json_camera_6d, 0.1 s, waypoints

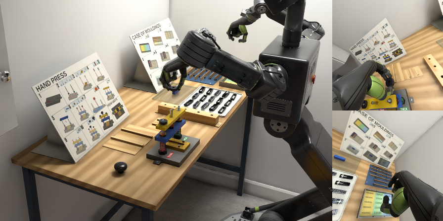R 338 -329 2077, -3 90 43, -69 -32 64, 15, tips 17 26 106, 17 68 108, 7 44 74, -10 40 66, -21 39 60. L 29 -90 1625, -3 90 43, 98 10 -15, 22, tips 15 -28 124, 24 -65 125, 6 -65 125, -10 -42 56, -22 -42 51. Base. Camera 828, 2 -90 -43
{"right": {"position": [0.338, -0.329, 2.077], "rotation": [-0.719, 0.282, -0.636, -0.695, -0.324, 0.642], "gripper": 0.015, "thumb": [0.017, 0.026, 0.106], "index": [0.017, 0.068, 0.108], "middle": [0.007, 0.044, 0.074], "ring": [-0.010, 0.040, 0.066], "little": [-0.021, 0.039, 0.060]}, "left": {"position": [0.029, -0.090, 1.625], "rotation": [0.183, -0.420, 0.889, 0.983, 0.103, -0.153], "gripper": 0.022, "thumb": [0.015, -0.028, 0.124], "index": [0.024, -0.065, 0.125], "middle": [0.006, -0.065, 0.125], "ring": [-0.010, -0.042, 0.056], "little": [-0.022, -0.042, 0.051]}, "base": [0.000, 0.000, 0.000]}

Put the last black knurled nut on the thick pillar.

{"right": {"position": [0.342, -0.330, 2.073], "rotation": [-0.716, 0.286, -0.637, -0.698, -0.326, 0.638], "gripper": 0.015, "thumb": [0.017, 0.025, 0.107], "index": [0.017, 0.068, 0.108], "middle": [0.007, 0.044, 0.074], "ring": [-0.010, 0.040, 0.066], "little": [-0.021, 0.039, 0.060]}, "left": {"position": [0.032, -0.090, 1.621], "rotation": [0.184, -0.420, 0.888, 0.982, 0.107, -0.153], "gripper": 0.008, "thumb": [0.016, -0.044, 0.120], "index": [0.022, -0.057, 0.123], "middle": [0.005, -0.058, 0.122], "ring": [-0.010, -0.042, 0.056], "little": [-0.022, -0.042, 0.051]}, "base": [-0.048, 0.042, 0.000]}
